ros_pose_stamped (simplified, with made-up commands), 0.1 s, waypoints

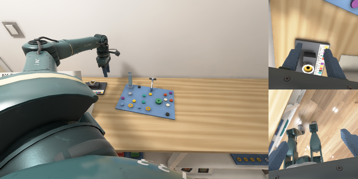R 372 -188 396, 0 0 -100, 0 -100 0, 110. L 390 638 141, 0 0 -100, -76 -65 0, 46. Base. Head 46 42. Camera 87 60 555, 52 54 -67, 72 -69 0
right_pose: {position: {x: 0.3716, y: -0.1878, z: 0.3957}, orientation: {x: -1.000, y: 0.000, z: 0.000, w: 0.000}}
right_gripper: {position: 0.1100}
left_pose: {position: {x: 0.3904, y: 0.6380, z: 0.1406}, orientation: {x: 0.909, y: -0.417, z: 0.000, w: 0.002}}
left_gripper: {position: 0.0464}
base: {forward: 0.0000, left: 0.0000, turn_left: 0.000}
head: {pan: 0.804, tilt: 0.732}

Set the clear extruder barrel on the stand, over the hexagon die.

right_pose: {position: {x: 0.3718, y: -0.1879, z: 0.3948}, orientation: {x: -1.000, y: 0.000, z: 0.000, w: 0.000}}
left_pose: {position: {x: 0.4502, y: 0.5785, z: 0.1697}, orientation: {x: 0.940, y: -0.342, z: 0.001, w: 0.002}}
base: {forward: 0.0001, left: 0.0007, turn_left: 0.000}
head: {pan: 0.790, tilt: 0.733}
